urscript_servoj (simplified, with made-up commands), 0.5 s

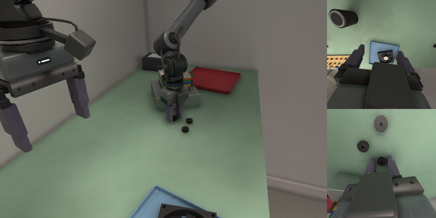R joints 57 20 -112 94 -57 -33 3, 296 -78 19, 0 0 -100, 38 92 0, 36. L joints -59 87 42 139 -80 -14 135, 251 390 269, 0 0 -100, 0 -100 0, 94. Torso joints 744. Base. Camera -49 531 453, 47 -73 -50, -84 -54 -2
right: servoj([0.9989, 0.3523, -1.9618, 1.6435, -0.9969, -0.5756, 0.0507])
right: rq_move(158)
left: servoj([-1.0227, 1.5119, 0.7333, 2.4191, -1.3995, -0.2378, 2.3535])
left: rq_move(0)
set_torso([0.744])
set_base([0.000, 0.000, 0.0000])

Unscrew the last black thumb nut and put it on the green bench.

right: servoj([1.0361, 0.4090, -1.8671, 1.7790, -1.1513, -0.5853, 0.4644])
set_base([0.000, 0.000, -0.0002])
